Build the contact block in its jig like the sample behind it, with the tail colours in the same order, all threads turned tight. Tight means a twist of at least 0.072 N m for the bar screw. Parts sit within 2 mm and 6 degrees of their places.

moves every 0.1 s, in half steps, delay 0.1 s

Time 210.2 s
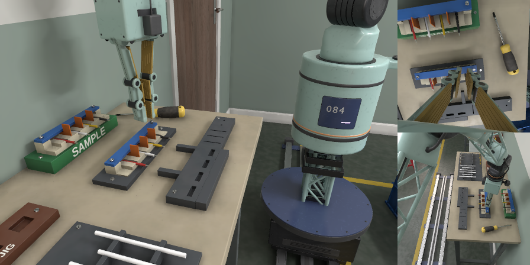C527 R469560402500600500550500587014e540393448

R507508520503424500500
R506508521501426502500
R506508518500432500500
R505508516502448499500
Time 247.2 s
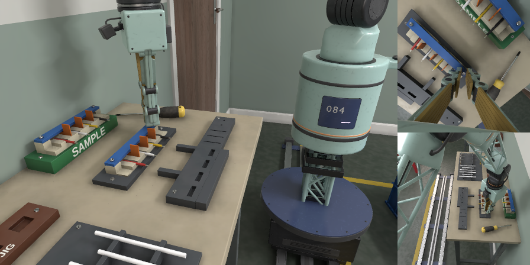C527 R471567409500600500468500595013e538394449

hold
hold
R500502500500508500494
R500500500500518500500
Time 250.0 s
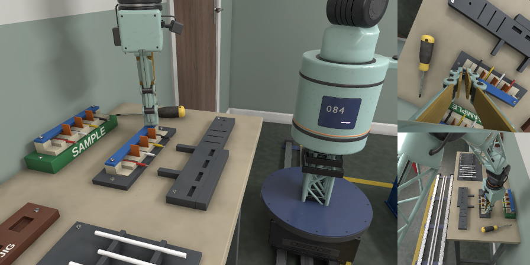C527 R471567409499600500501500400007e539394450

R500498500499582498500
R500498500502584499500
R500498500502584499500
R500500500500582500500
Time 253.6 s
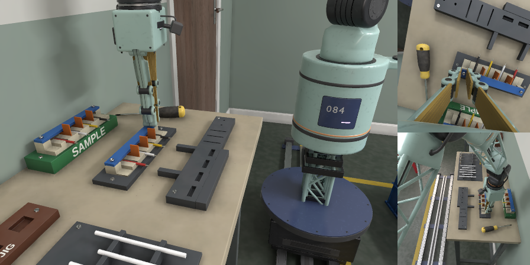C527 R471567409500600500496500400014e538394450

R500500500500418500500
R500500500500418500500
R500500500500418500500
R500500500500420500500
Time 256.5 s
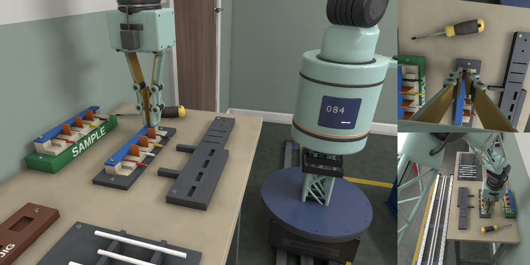C527 R471567409500600500591500459007e538394450

R500508500500584500500
R500508500500584500500
R500508500500586500500
R500508500500586500500
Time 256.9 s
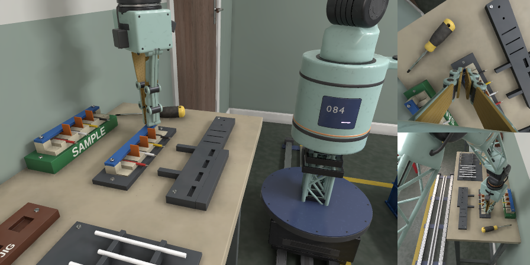C527 R471567409500600500552500414007e538394450

R500508500500584500500
R500508500500584500500
R500508500500584500500
R500508500500584500500
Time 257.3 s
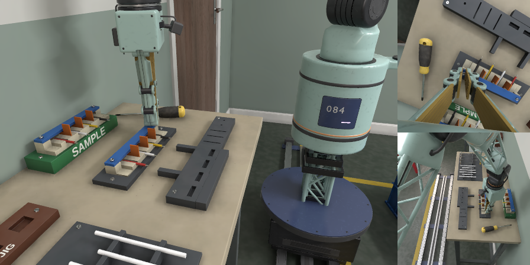C527 R471567409500600500494500400007e538394450

R500508500500584500500
R500508500500584500500
R500508500500584500500
R500508500500578500500
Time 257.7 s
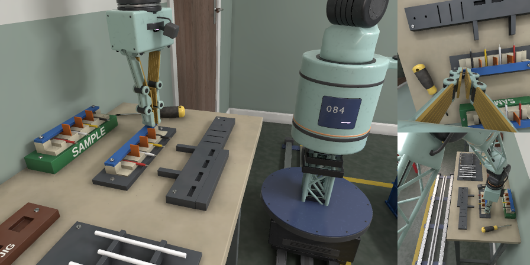C527 R471567409500600500439500421007e538394450

R500508500500566500500
R500508500500560500500
R501508502500558500500
R501508502500558500500
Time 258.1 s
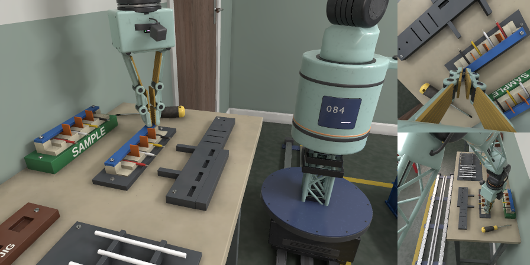C527 R471567409500600500409500458007e538394449

R501508502500558500500
R500508500500558500500
R500508500500558500500
R500508500500558500500
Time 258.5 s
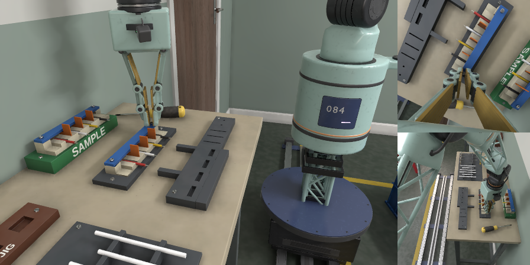C527 R471567409500600500400500497007e538394450

R500508500500558500500
R500508500500558500500
R500508500500556500500
R500508500500540500500
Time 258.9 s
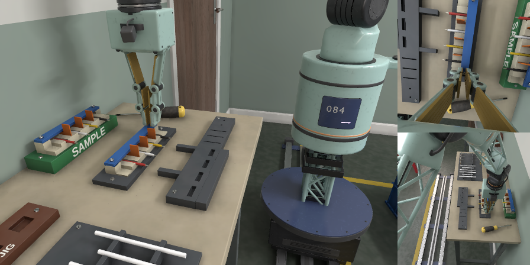C527 R471567409500600500407500537007e538394450

R500508500500520500500
hold
hold
hold
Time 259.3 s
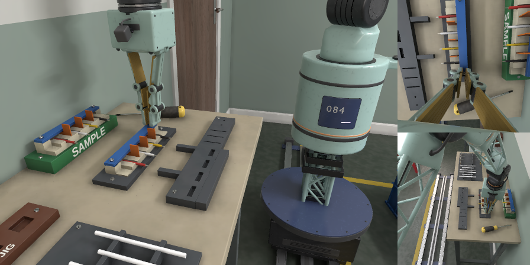C527 R471567409500600500412500548007e538394450

hold
hold
R500500500500500500500
hold
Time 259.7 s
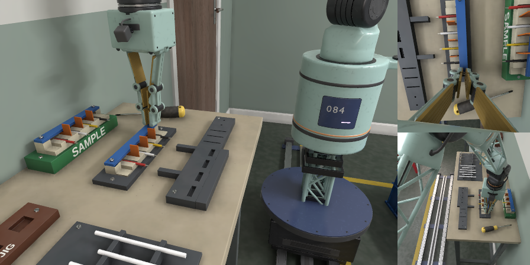C527 R471567409500600500412500548007e538394450

hold
hold
R500500500500500500510
R500500500500500500506
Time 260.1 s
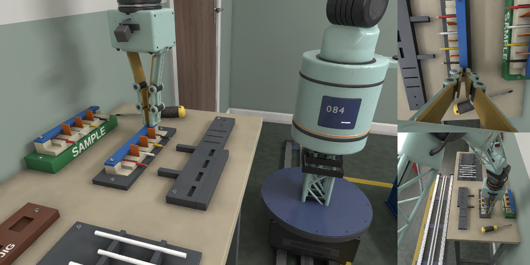C527 R471567409500600500412500548007e538394450

hold
hold
hold
R500496500
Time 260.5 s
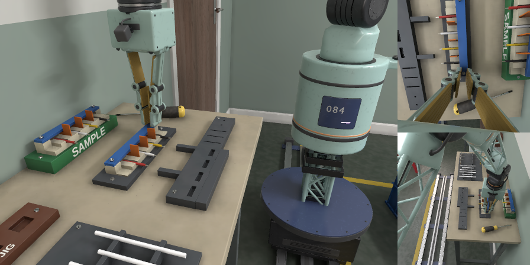C527 R471567409500600500412500548014e538394450

R500488500500502500500
R500480500
R500480500
R500486500
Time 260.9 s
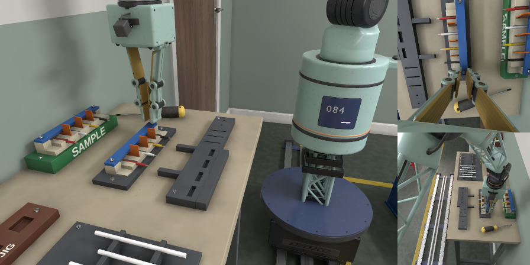C527 R471564409500600500413500549014e540393450

hold
hold
hold
hold
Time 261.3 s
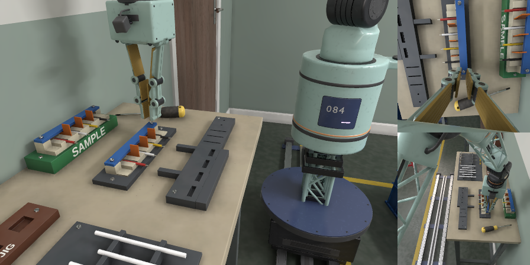C527 R471563409500600500413500549014e540392451

hold
R500502500500494500500
R500502500500484500500
R500504500500458500500
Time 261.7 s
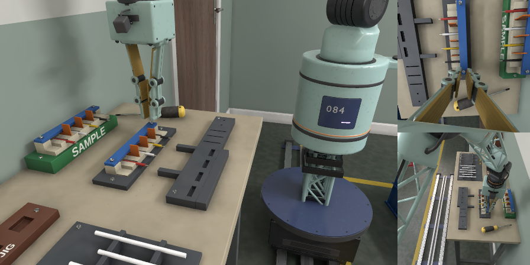C527 R471563409500600500411500546014e540392451

R500508500500432500500
R500510500500420500500
R500510500500418500500
R500508500500418500500
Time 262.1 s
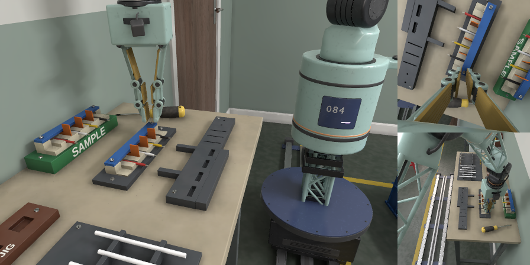C527 R471565409500600500400500499014e540393451

R500510500500418500500
R500510500500418500500
R500510500500434500500
R500512500500468500500
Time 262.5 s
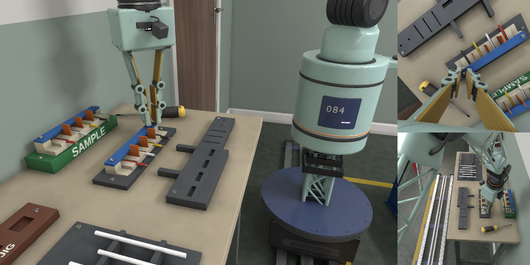C527 R471567409500600500418500443014e539394450

R500510500500492500500
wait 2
R500510500500502500493
R500510500500502500493
R502510499502502499493
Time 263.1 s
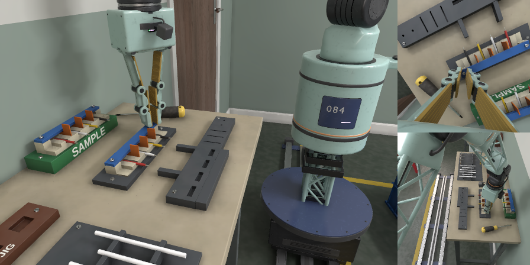C527 R471567409500600499423499436013e538394450

hold
R500508500500500500491
hold
hold
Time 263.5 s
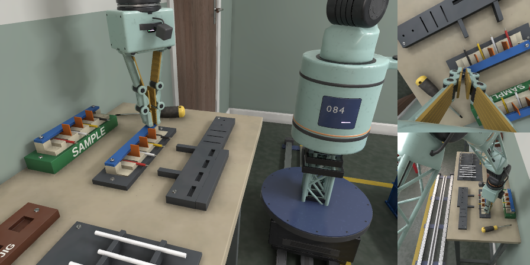C527 R471567409500600500423500436008e538394450

hold
R500508500500502500500
R500508500500508500500
R500508500500516500500
